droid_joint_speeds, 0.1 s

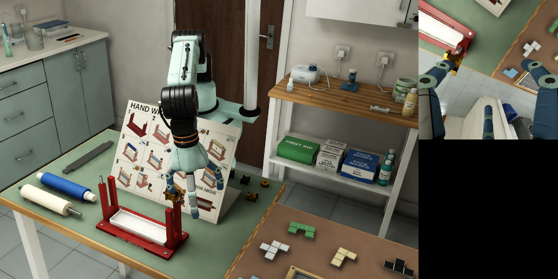R joints -28 50 44 5 76 -63, 586 350 207, 0 16 -99, 0 99 16, 128, tips 0 -72 147, 62 36 147, -62 36 147. Torso joints 301. Base. Camera 1256 749 816, -76 -41 -50, -48 88 1

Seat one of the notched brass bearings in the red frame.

[0.01, 0.01, 0.21, 0.02, -0.24, -0.07, 0.09, 0.000, 0.000, 0.000, 0.000, 0.000, 0.000, 0.000, 0.000, 0.000, 0.000, 0.000, 0.000, 0.00]
